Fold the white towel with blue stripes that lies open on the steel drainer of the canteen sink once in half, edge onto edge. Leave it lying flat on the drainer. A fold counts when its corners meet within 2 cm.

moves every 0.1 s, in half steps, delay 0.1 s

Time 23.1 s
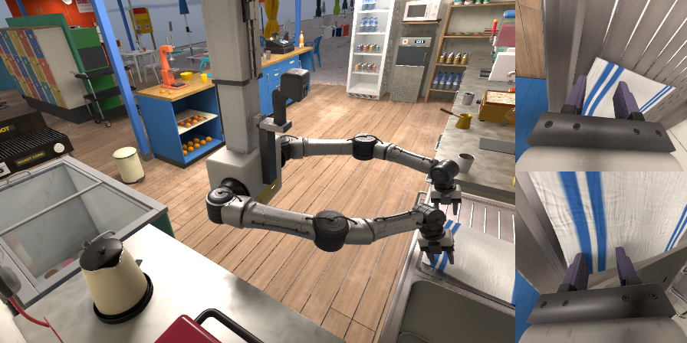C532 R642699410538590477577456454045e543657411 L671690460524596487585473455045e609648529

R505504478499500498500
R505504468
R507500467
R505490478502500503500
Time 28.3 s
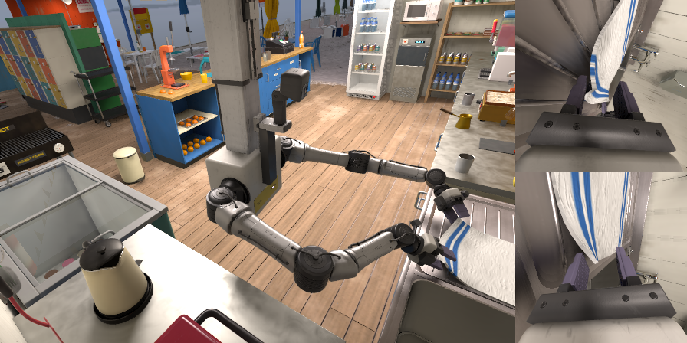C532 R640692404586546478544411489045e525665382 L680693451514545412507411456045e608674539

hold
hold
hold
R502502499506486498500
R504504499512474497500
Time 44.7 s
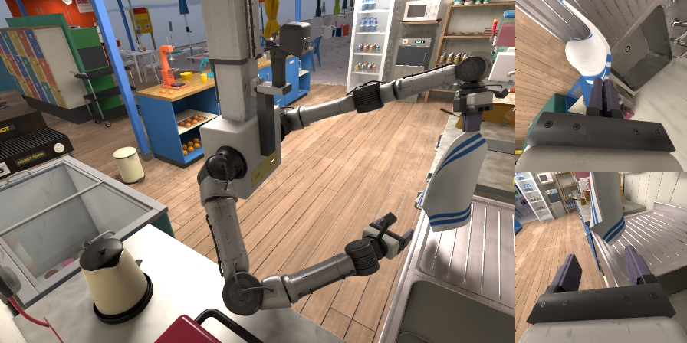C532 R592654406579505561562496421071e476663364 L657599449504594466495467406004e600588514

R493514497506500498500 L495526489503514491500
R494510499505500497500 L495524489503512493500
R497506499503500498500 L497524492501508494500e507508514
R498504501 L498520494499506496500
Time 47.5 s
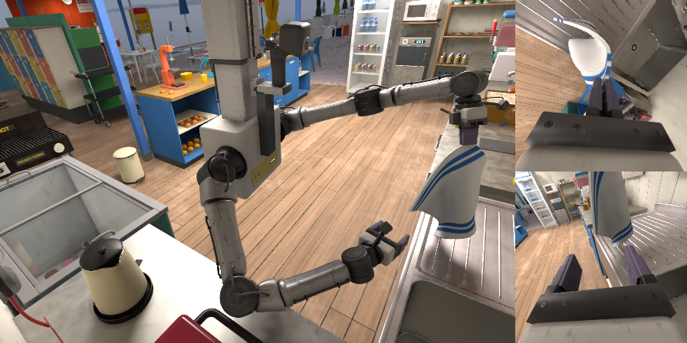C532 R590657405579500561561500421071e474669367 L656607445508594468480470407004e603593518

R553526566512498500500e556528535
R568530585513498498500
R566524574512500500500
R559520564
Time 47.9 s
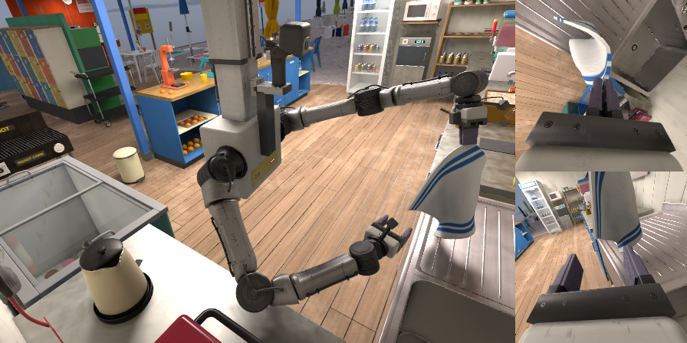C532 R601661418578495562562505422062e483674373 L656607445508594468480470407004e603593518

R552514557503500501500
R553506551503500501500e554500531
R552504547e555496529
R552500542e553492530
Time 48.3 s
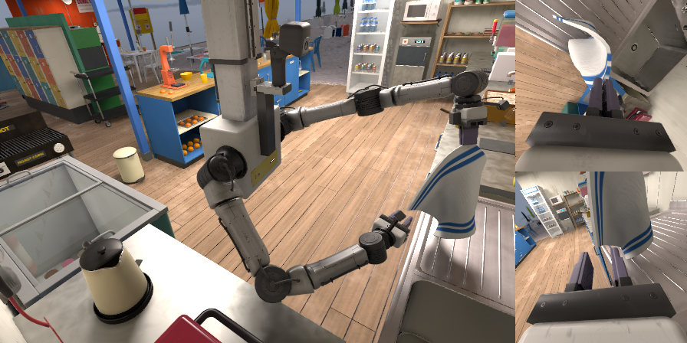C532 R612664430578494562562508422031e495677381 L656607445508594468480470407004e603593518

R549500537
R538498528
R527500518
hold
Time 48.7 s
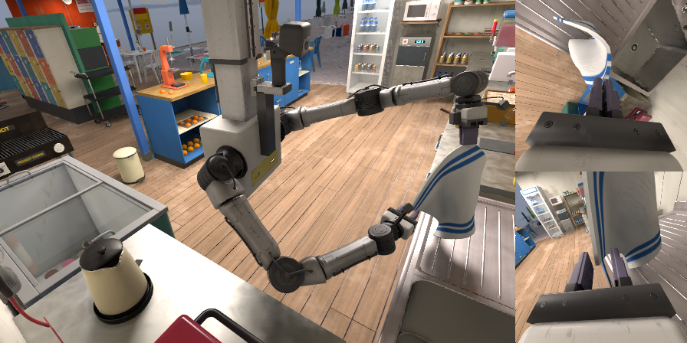C532 R621664437578494562562508422031e505676388 L656607445508594468480470407004e603593518

R504500502
hold
R500500500
hold
hold
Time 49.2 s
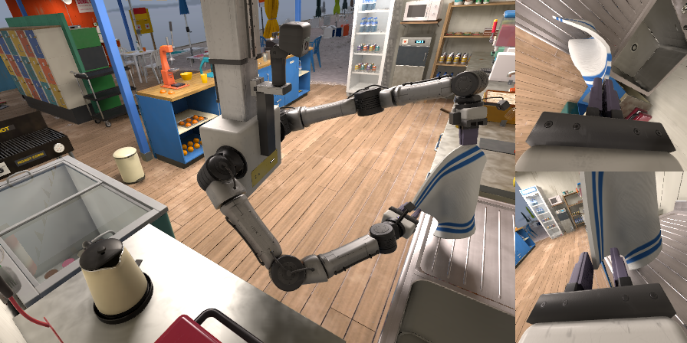C532 R622664437578494562562508422031e506675389 L656607445508594468480470407004e603593518

hold
R500500500500500500470
hold
hold
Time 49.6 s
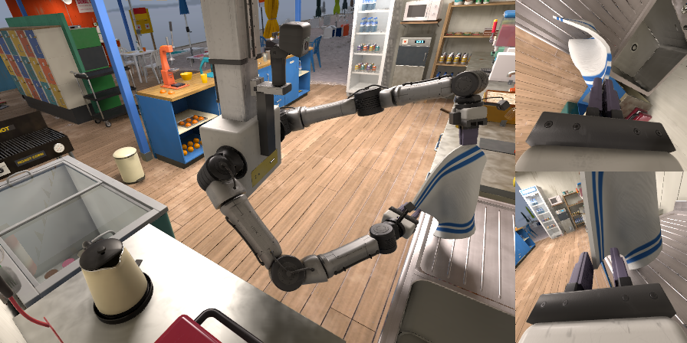C532 R622664437578494562562508422031e506675389 L656607445508594468480470407004e603593518

hold
hold
hold
hold
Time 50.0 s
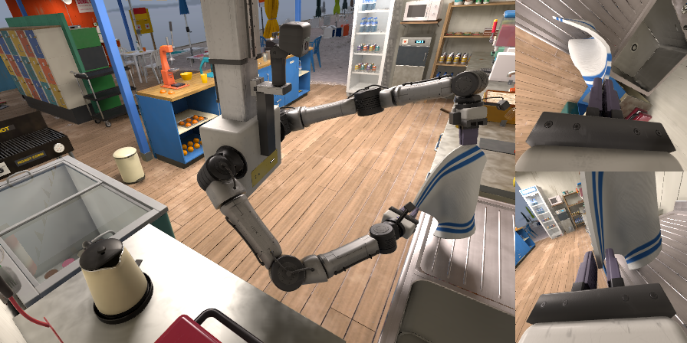C532 R622664437578494562562508422013e506675389 L656607445508594468480470407004e603593518

hold
hold
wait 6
R501494497497500499500 L502496503500498500500
R499486496494502502500 L503494505498496501500
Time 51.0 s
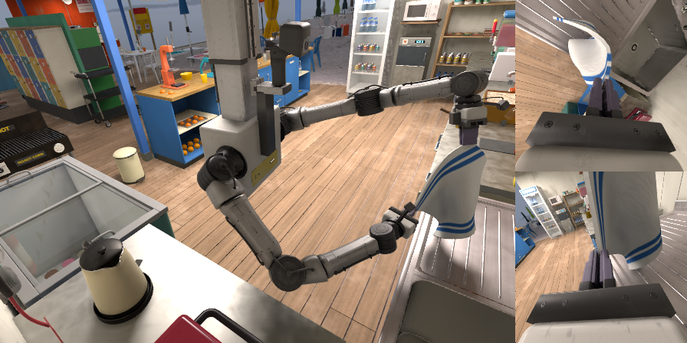C532 R622664437578494562562508422003e506675389 L656607445508594468480470407004e603593518

R499474491489502502500 L505488511495494503500
R498464487484500505500 L508484516493492507500
R497456485478500507500 L512480521492488510500
R498450482474502508500e511376433 L515480523491482511500
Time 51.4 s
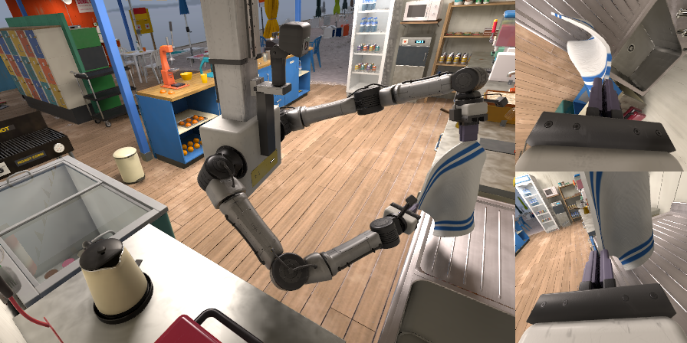C532 R621658436579501562562503421003e507668383 L657604448507594465486466407004e603592520

R497446478469502508500e511356437 L516484528486480512500
R496444476466502510500e513346451 L516486532485478514500
R498446475463502510500e509342466 L519494536484476515500
R497450473462502511500e507344481 L518502534484474515500
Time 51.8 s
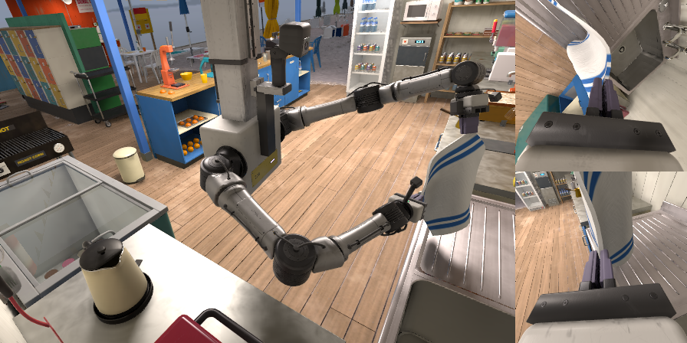C532 R621647431579519558560489421003e510640371 L660601454504591458503458409004e604592524

R500456471460502512500e508360497 L516516535483472518500
R501462473458502513500 L513524534483472518500
R505464475457502511500 L513532534482472519500
R506466477456502512500 L512538533482472517500
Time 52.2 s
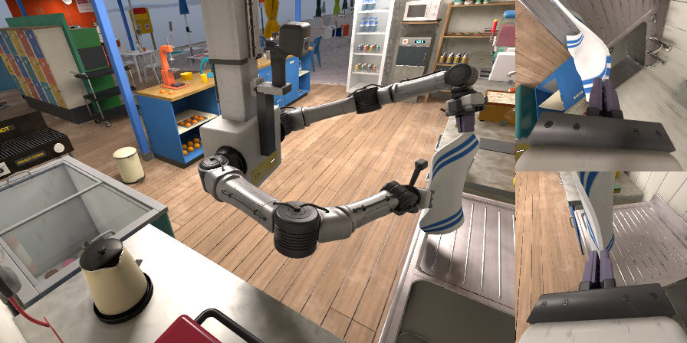C532 R621639425578541548561472426003e511612369 L663605461503585448525449418004e607597535

R507470478458502513500 L510544529483472518500
R508472480460502512500 L508546526483474518500
R511474483462502511500e516440532 L505546523482476517500
R512474485463502510500e519442536 L504546521484476515500
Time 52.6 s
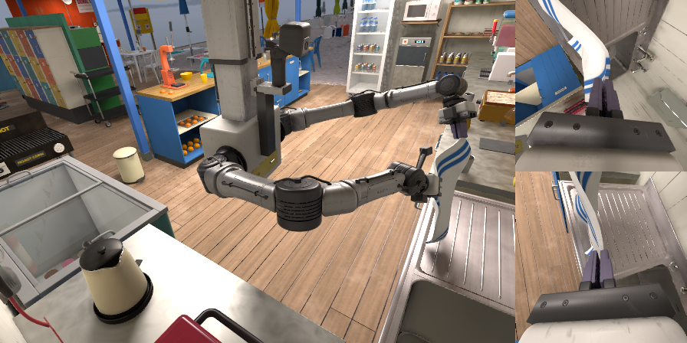C532 R622633421574559533563457436003e513597373 L665614467503579439546444431004e609606547

R514480488466502510500 L502542518485478514500
R512484490469502508500 L501542516489480512500
R510492493474502508500 L500542512489484509500
R508500495480502506500 L501544509491486508500e496524531
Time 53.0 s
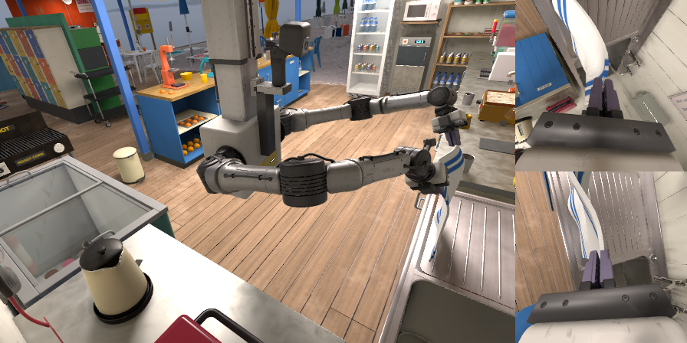C532 R625628418570569517565447446003e516588380 L666622470506573432561443444004e609614557

R508516497486502504500 L499544506493490507500e496520527
R505524497489500502500 L499544503496494505500
R502534499 L499542503
R500536500 L500540500498498501500
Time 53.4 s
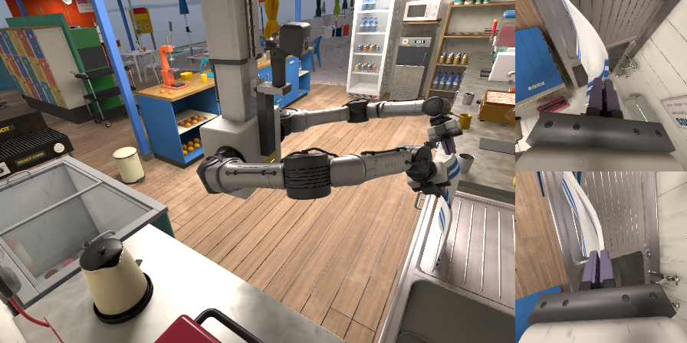C532 R626632418568573510566444451003e519586384 L665632471507571430566444451004e609619562

R500530500e506506501 L500530500
R500522500 L500522500
R500510500
L500504500
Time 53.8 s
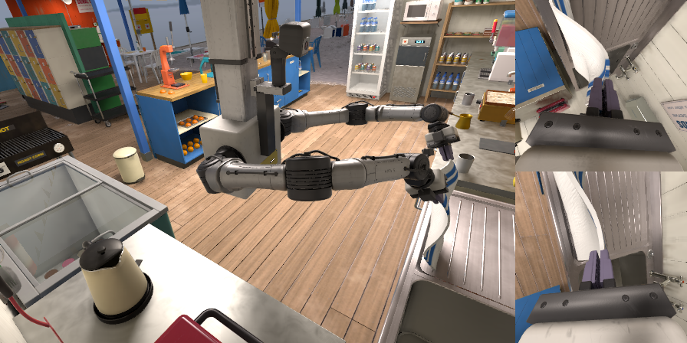C532 R626638418568573510567444451003e520588384 L665637471508570429567443451004e608622563

hold
hold
hold
hold
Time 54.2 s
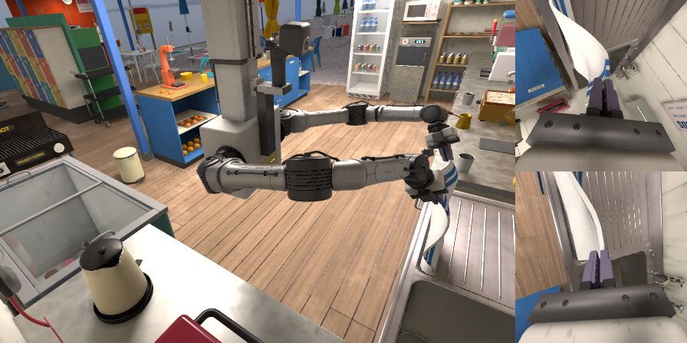C532 R626638418568573510567444451003e520588384 L665638471508570429566443451004e608623563

hold
hold
hold
hold
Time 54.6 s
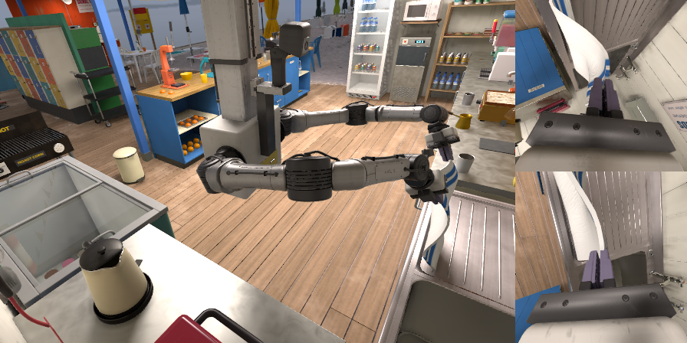C532 R626638418568572510567444451003e520588384 L665638471508570429566443451004e608623563

hold
hold
hold
hold
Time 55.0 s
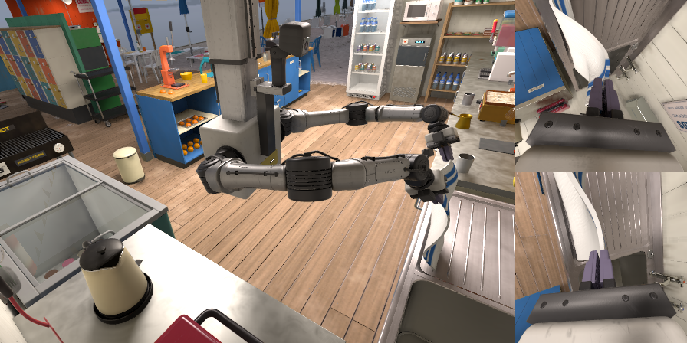C532 R626638418568572510567444451003e520588384 L665637471508570429566443451004e608623563

hold
hold
R503476508502498499500 L504476507504498499500
R506452513506496498500 L506454513507496500500
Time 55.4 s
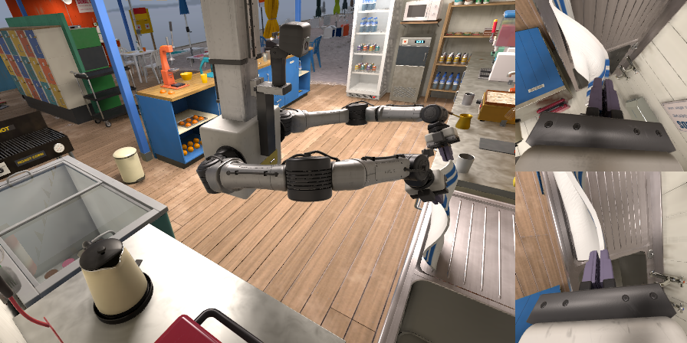C532 R626638418568573510567444451003e520588384 L665637471508570429567444451004e608623563

R507440510507496500500 L508440509506496501500
R507452500 L507452500
R512470490497498495500 L512470490498500497500
R526490481491500489500 L524492482493500490500
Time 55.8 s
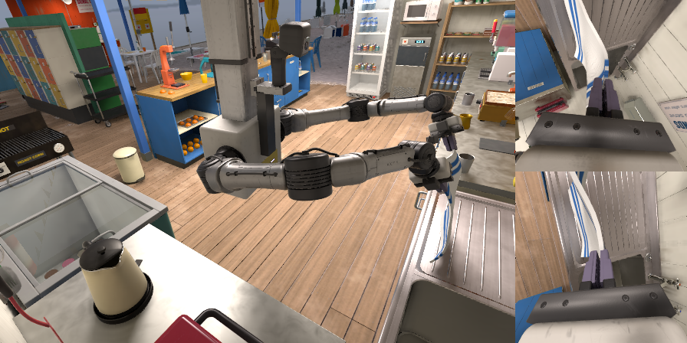C532 R628627419568572514567446450003e520587384 L667627472509573432567445450004e609617561

R539514472486500483500e514508510 L541514471488498482500
R551532461483500478500e523520513 L553532460485494474500
R562552452479502475500e531534518 L565552453485492469500
R567566446476506475500e541546526 L571568448486490468500
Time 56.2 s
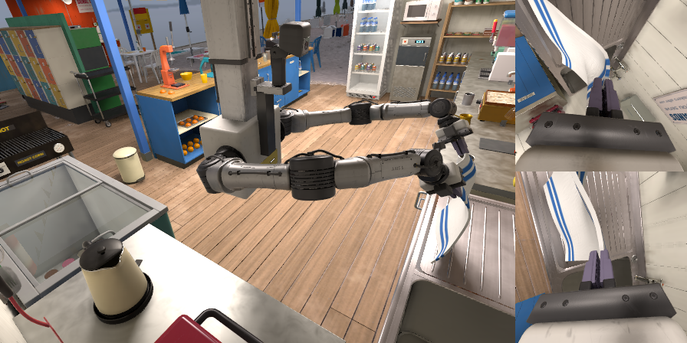C532 R636631413577564507560433456003e522589386 L676631466520565427560433456004e610619556

R569578445474508474500 L572578450487488466500
R566584447473510477500 L569584452489486464500
R562592452474512479500 L564594455490484466500e494554439
R557598455475512480500 L559600459490482471500e488554434
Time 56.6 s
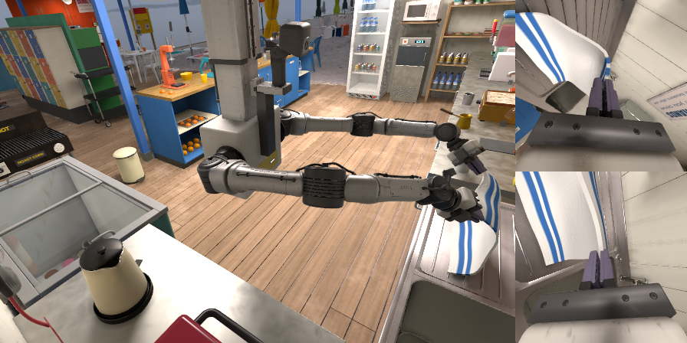C532 R650647402586551492546418466003e531600392 L690646456539553424546418466004e610629545

R545604463480510484500 L550602467493486476500e484556424
R532604472486506490500 L536604479495494482500e479556421
R508594490492502496500 L511598495498500489500
R484584508494498499500 L487586513499504496500
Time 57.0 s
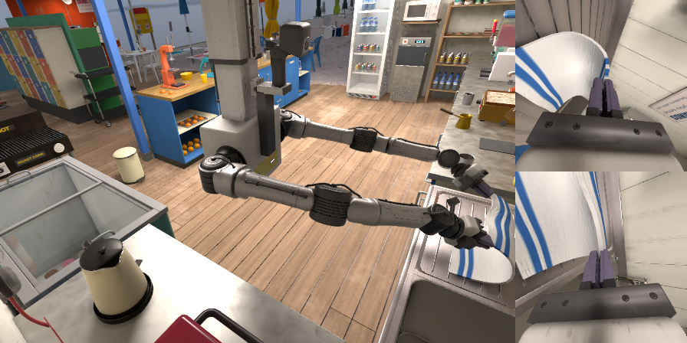C532 R658667396590541483536410475003e538622400 L698667450550542424535410473004e607640530

R462572525497496502500 L465570530502508499500
R451554535498496501500 L453554541500508500500
R464528526 L464530529
R488510510499498498500 L483510511
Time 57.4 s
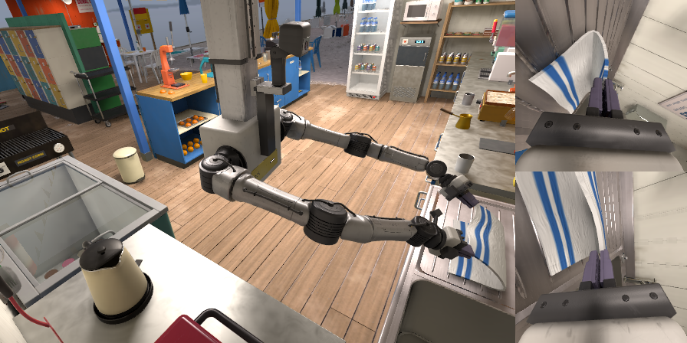C532 R651680401590541485538410477003e535632395 L691680456547542423533410471004e605650538

hold
R503496498
hold
hold
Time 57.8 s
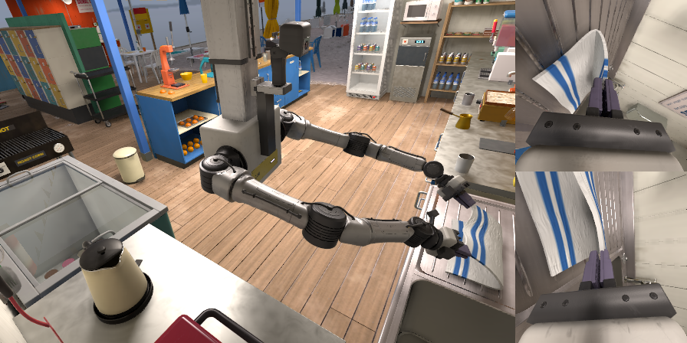C532 R650681402590541486537410478003e533634394 L691681456547542422533410471004e605652542

hold
hold
R499502498 L500502500499502498500
R494516494499494503500 L489516495502506499500
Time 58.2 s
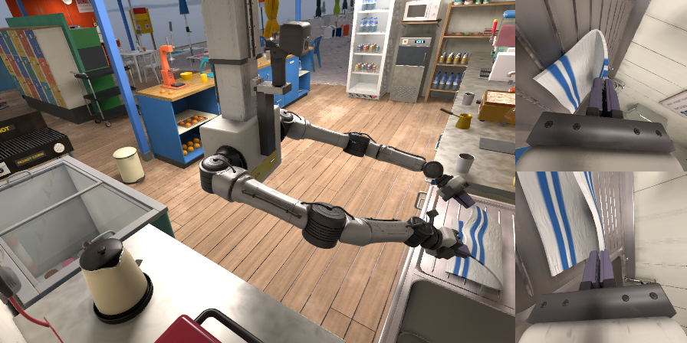C532 R650681402590541485537410478003e533634394 L690681456547542422533410471004e605652542

R488532489498488504500 L478532493503510501500
R487540487498484504500 L473540492501512502500
R488540493499484503500 L476540497501510502500
R491538504499482503500 L482538502501510502500
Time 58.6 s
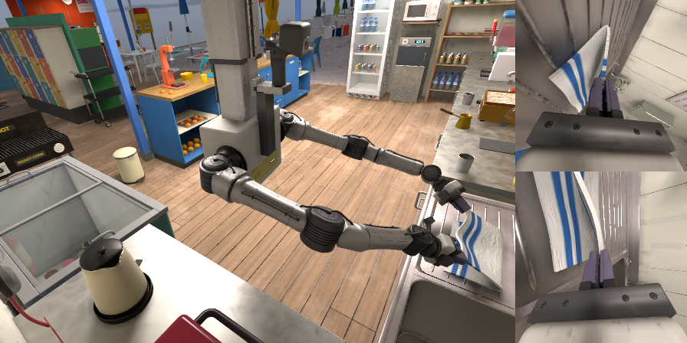C532 R648687400590543493541411482003e532636392 L686687455541543420531411468004e603655541

R489538509498482501500 L486536507500510500500
R488532510500484500500 L487532509500508500500
R488526508500488500500 L488526508500506500500
R494512506500492500500
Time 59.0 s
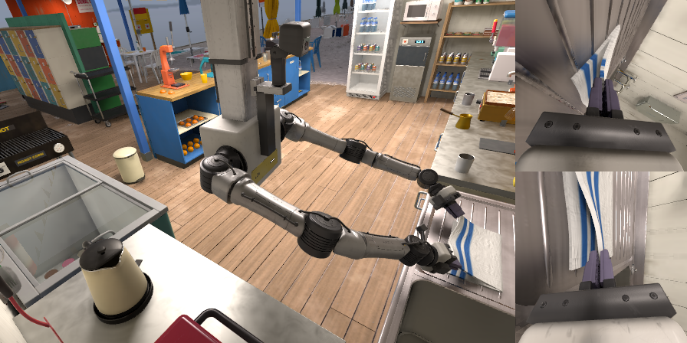C532 R646694402590543503543411487003e530641392 L683694456536543418530411466004e601660541

L498508501
hold
R498502501 L498504501503502501500
hold
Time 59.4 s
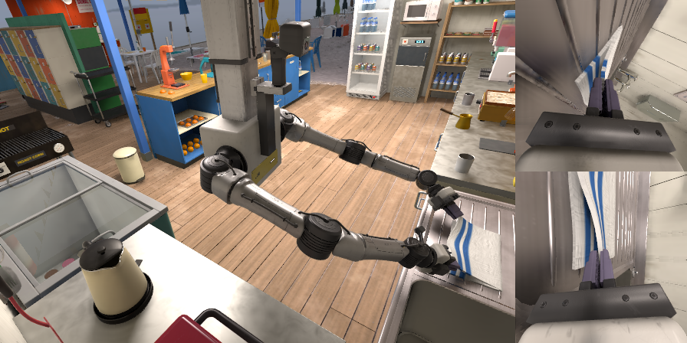C532 R646695402590543505544411488003e530642391 L683695456536543417529410467004e600661541

hold
R498498501500500500517 L499500498503500501516e507490503
R498496501 L499498498
R500496500
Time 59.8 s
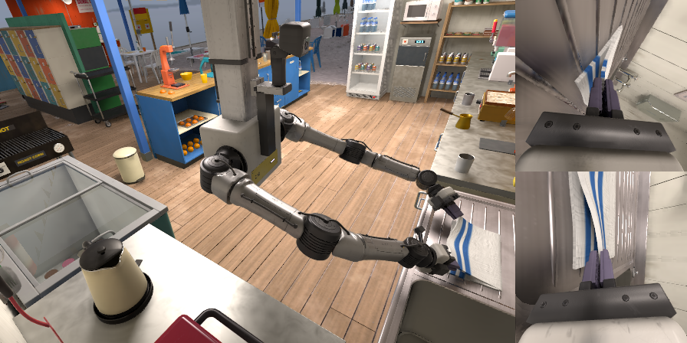C532 R645695402590543505543411488003e529642391 L683694456536543417529410466005e601661541

R497496499 L499496503
R487494499 L494494513
R473494499 L490494528
R456496498 L484496542
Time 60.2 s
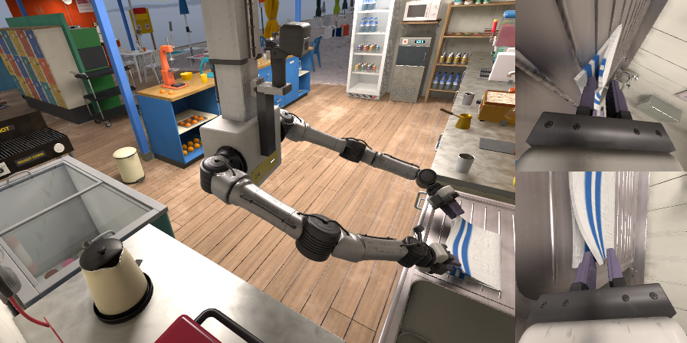C532 R644694402590543505544411488020e529641389 L682694458535544417529411465020e601660543

R447494499 L480492549
R445480496 L478480550
R448464498 L480464549
R448446498e461450452 L481446548
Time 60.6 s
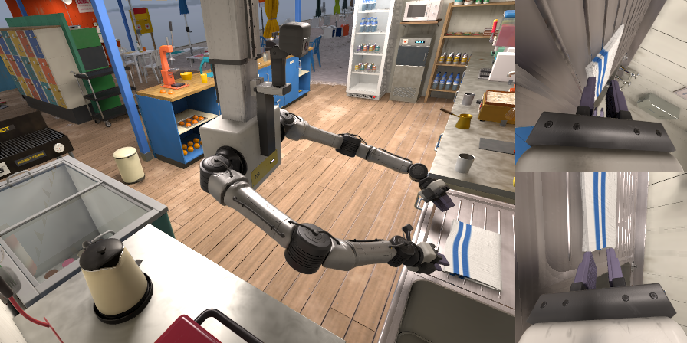C532 R633691401590543505544411488020e520640379 L678691468535544417529411465020e601660556

R451436499 L482436545
R462442496 L485442536e500462555
R473458499 L489458524e501468538
R487478499 L493478512
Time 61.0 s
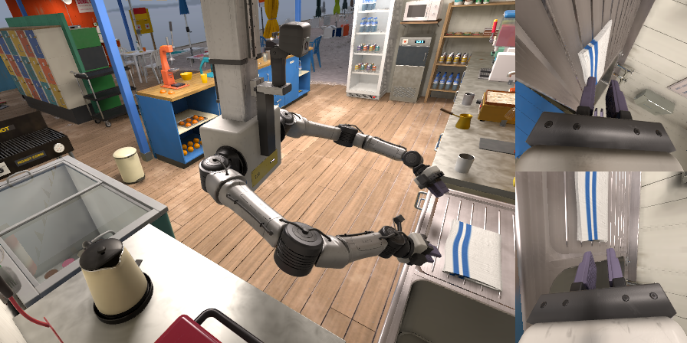C532 R624679401590543505543411488020e513630370 L675680476535544417529411465020e600653570

R496492501
hold
hold
L500500500
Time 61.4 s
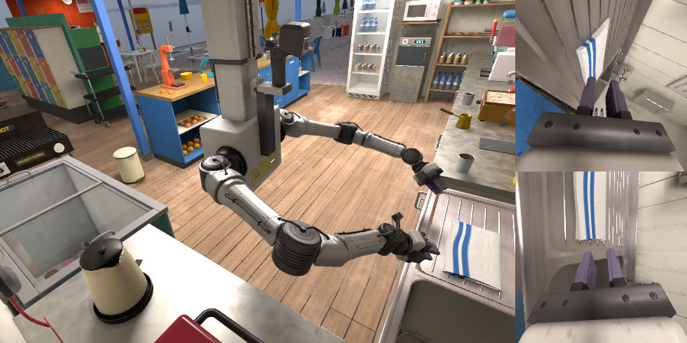C532 R623677401590543505544411488020e511627369 L674678477535544417529411465020e600650573

hold
hold
hold
hold
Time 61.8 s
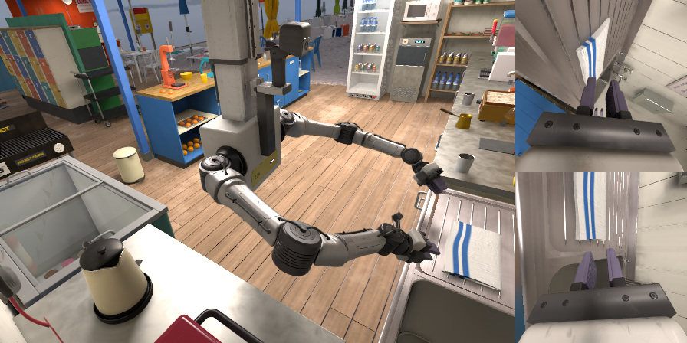C532 R623677401590543505544411488020e511628369 L674678477535544417529411465020e600650573

hold
hold
hold
hold
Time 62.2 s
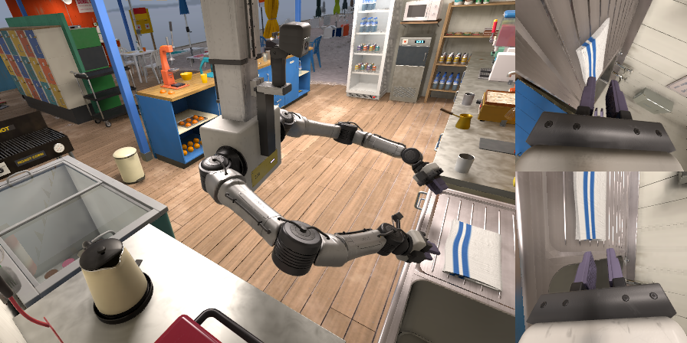C532 R623677401590543505544411488020e511628369 L674678477535544417529411465020e600650573

done
